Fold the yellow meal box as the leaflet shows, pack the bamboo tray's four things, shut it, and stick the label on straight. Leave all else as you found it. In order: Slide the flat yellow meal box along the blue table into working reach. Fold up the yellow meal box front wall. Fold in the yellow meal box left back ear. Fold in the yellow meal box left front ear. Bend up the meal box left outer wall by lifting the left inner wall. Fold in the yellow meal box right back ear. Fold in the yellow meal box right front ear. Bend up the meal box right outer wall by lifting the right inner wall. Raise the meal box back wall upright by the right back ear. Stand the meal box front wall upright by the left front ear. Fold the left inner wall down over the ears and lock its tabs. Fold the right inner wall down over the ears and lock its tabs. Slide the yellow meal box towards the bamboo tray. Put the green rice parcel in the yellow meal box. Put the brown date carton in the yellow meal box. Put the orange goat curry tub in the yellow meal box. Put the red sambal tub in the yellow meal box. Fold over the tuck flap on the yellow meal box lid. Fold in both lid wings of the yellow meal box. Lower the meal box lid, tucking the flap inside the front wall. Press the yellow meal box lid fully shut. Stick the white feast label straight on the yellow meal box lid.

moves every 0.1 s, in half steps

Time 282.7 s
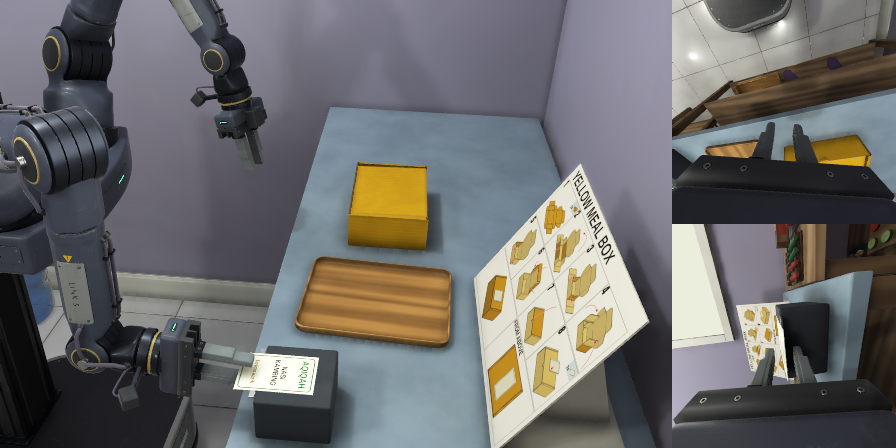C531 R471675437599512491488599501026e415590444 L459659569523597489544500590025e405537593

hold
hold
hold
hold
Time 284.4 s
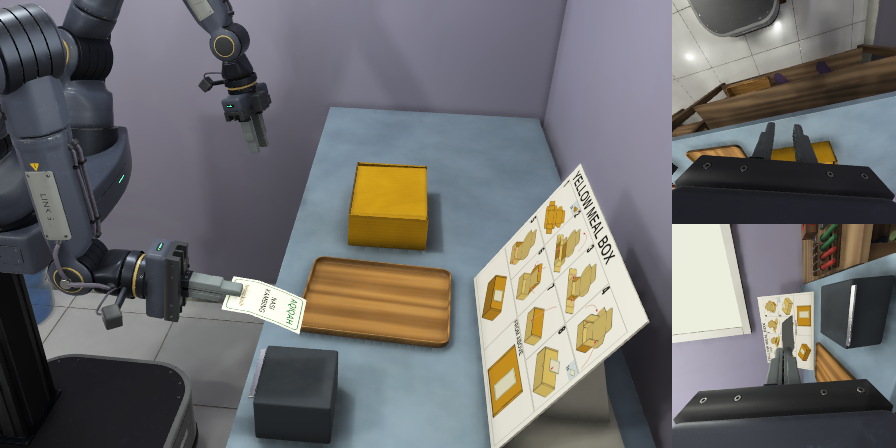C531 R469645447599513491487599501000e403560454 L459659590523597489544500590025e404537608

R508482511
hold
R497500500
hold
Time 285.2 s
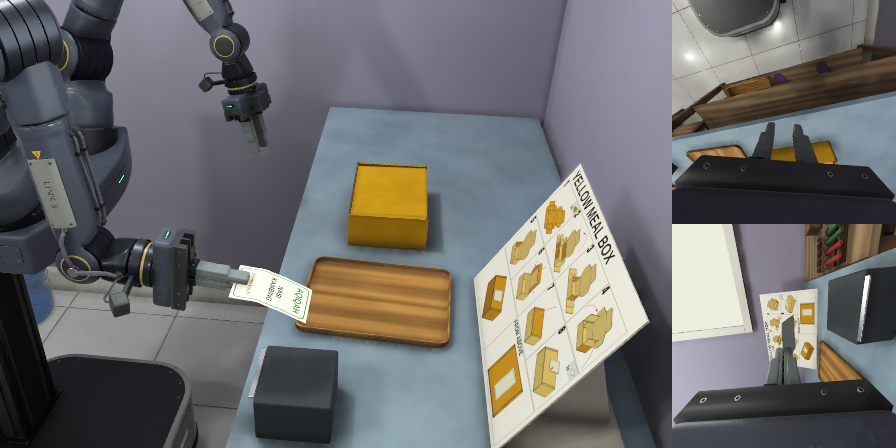C531 R470643448599512491488599501000e403558455 L459659590523597489543500590025e404537608

hold
hold
B502502500
B508509500
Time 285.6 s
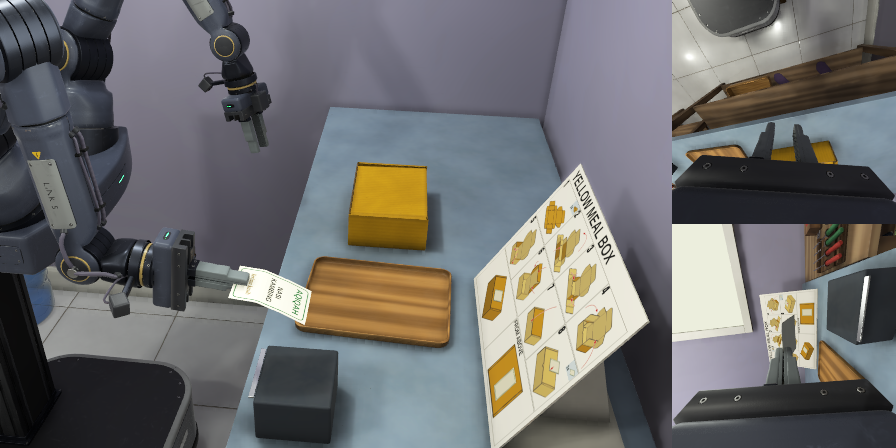C531 R470643448599512491488599501000e403558455 L459659590523597489543500590025e404537609

B517518500
B526526499
R503498505 B533533499
B538539499
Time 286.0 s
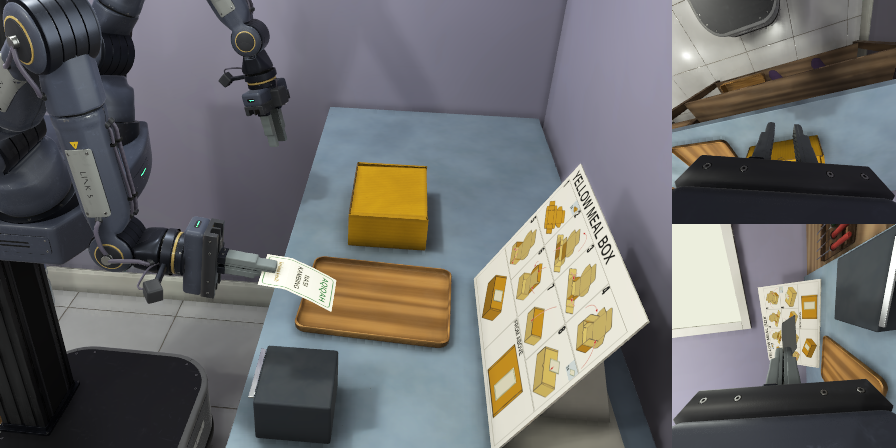C531 R482643457599512491488599501000e415558465 L471659599523597489544500590025e416537618

B541543499
B543545499
B543544500
B540541500
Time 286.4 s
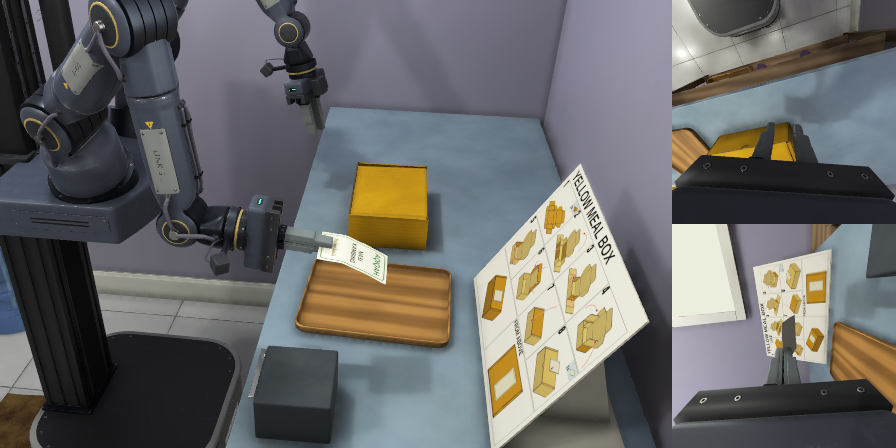C531 R503643474599512490488599501000e435558482 L492659617523597489544500590025e437537635

B535536499
B529531499
B522523500
B513513500
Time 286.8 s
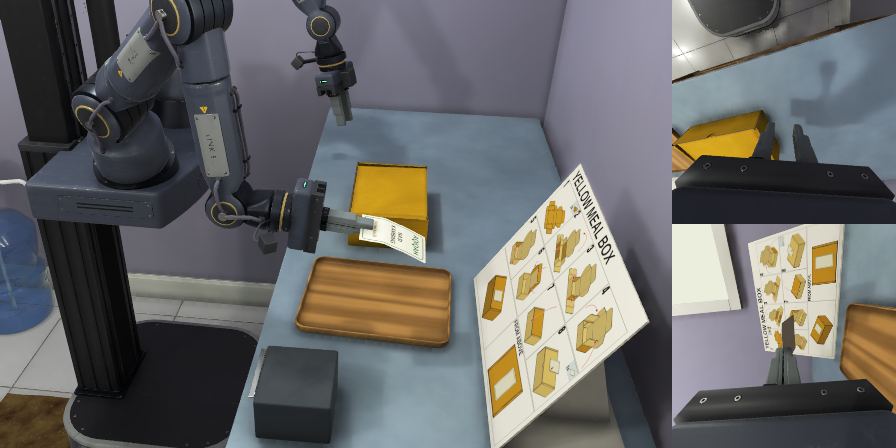C531 R517643487599512490488599501000e449558494 L507660629523597488544500590025e451537647

hold
hold
hold
hold
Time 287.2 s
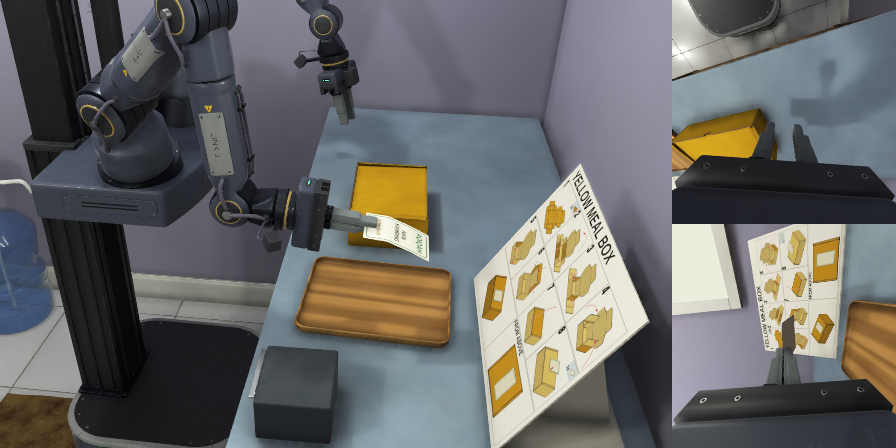C531 R517643487599512490488599501000e451558495 L507659629523597489544500590025e452537648

hold
hold
hold
R499498508 L502500496498498501474
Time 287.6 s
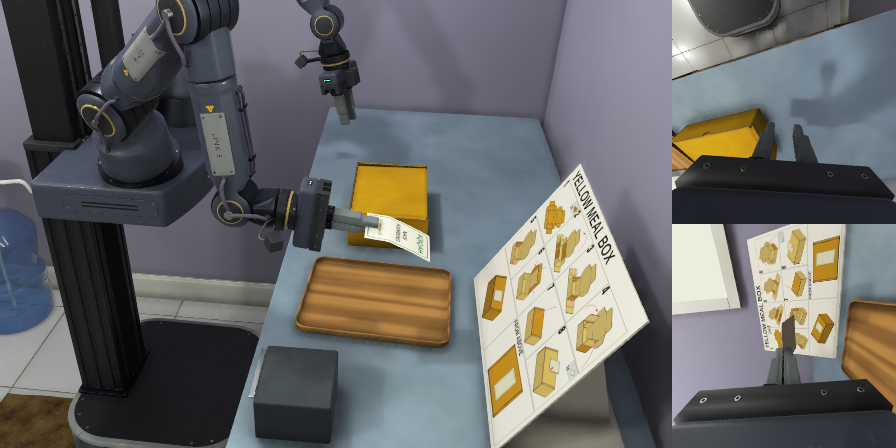C531 R518643487599512490488599501000e451558495 L508659629523597489544500590025e453537648

R500498544 L526502471495494506500
R500500583 L553506443491488511500
R501504602 L565508432488484514500
R501508605500500503500 L565506429486484515500
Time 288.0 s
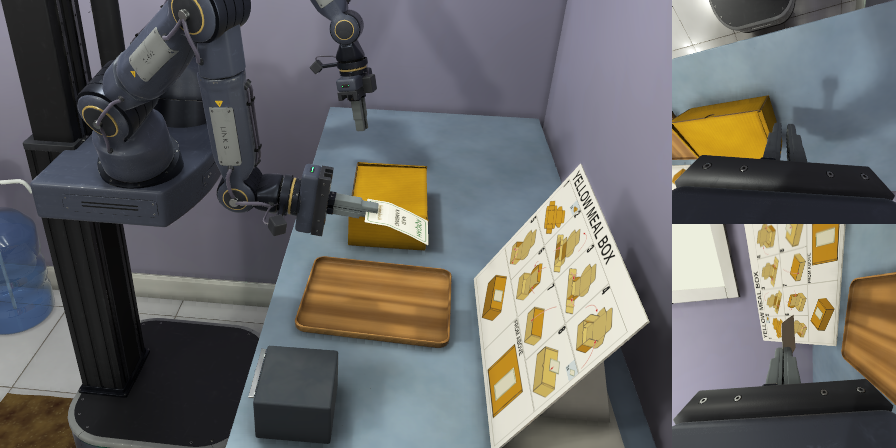C531 R518643499599512490488599501000e456559500 L516660621518597486538507592007e462542643

R498506604 L565506429485484513500
R499504602 L563506430486484512500
R501502605501498502500 L565506429488484514500
R501498605 L565506429488484514500
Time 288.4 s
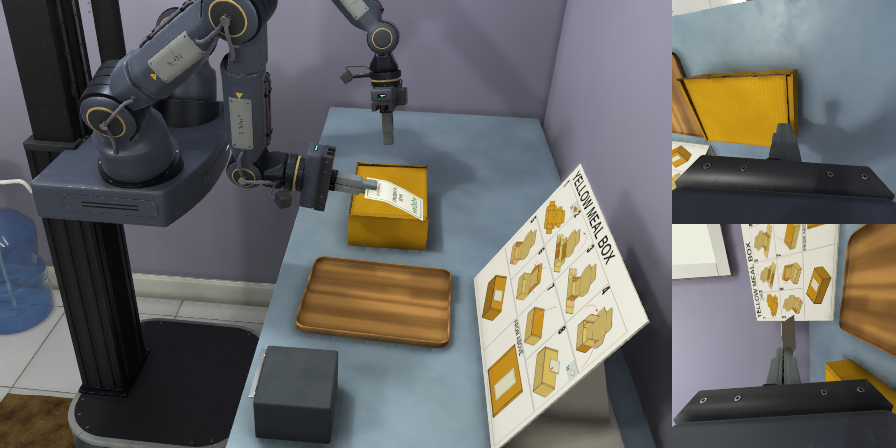C531 R519645525599514491486599501000e464561511 L532662603508597477523521595000e473552636

R499498606500500503500 L565506426485482513500
R500500603e528512561 L559504434486484512500
R500502600 L535502463493492507500
R501506602501500502500 L511500487
